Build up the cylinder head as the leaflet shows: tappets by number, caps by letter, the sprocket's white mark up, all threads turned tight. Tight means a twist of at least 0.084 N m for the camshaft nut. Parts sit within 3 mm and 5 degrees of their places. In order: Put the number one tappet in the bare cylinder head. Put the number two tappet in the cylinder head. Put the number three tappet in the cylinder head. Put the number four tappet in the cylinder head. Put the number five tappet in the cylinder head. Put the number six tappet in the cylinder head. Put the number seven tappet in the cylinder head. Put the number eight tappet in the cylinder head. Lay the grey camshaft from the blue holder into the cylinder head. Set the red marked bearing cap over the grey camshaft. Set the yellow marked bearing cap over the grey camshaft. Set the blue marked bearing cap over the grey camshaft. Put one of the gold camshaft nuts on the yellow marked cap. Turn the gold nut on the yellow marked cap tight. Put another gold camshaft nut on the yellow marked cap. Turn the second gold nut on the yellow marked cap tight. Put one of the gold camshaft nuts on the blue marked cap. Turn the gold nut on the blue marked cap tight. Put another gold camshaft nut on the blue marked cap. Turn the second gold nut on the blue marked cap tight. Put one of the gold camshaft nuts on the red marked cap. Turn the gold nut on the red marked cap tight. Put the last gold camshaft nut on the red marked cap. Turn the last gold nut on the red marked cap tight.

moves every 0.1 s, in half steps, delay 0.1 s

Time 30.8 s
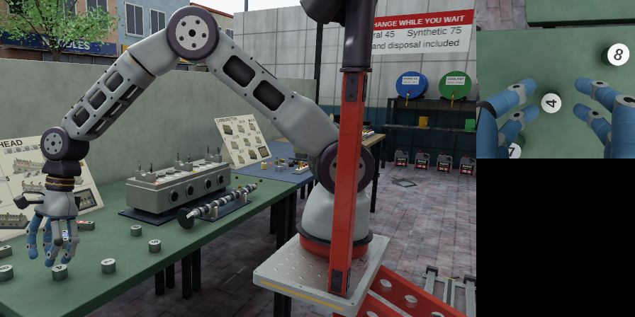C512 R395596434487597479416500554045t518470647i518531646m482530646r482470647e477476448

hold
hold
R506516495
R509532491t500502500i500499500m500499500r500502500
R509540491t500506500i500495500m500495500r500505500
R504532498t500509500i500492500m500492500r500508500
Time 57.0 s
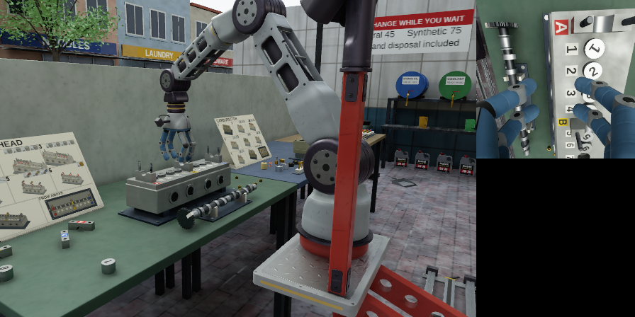C512 R447561538500600501416500555044t518470647i518531647m482530646r482470647e513455485

R465516363
R467516363
R465516365
R465516365
R465516365
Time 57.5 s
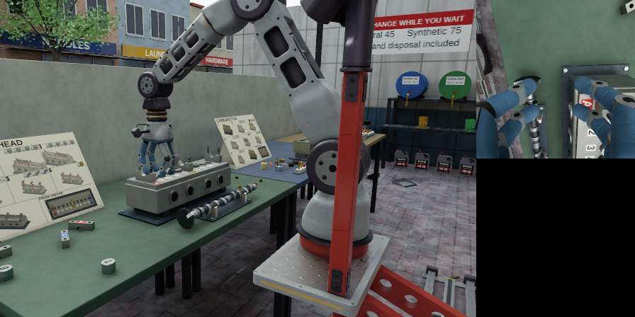C512 R438565504500600501416500555044t518470647i518531647m482530646r482470647e511451470

R467516363
R465514363
R465518365
R466524367
R468542373
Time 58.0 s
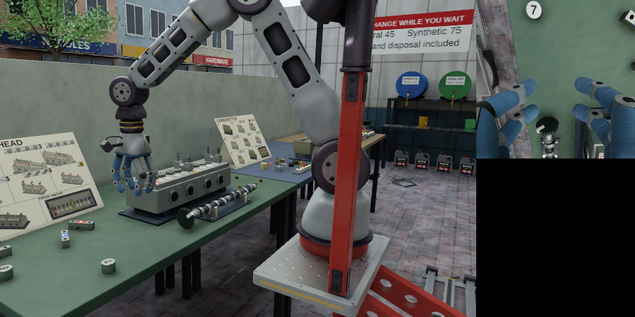C512 R430570470500600500416500555044t518470647i518531647m482530646r482470647e506451457

R471562382
R476584410
R483600439
R491600469
R497584486
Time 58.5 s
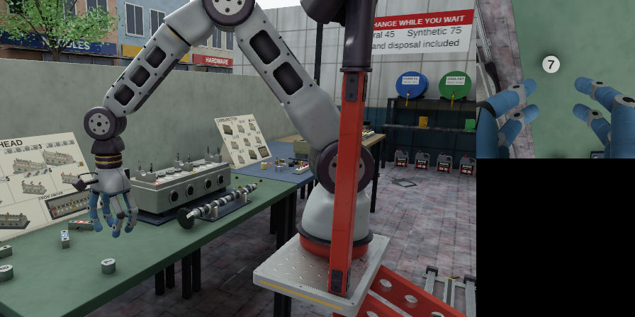C512 R425590449501600500416500555044t518470647i518530647m482530646r482470647e492461449

R500552498
R502524500500498502500
hold
hold
hold
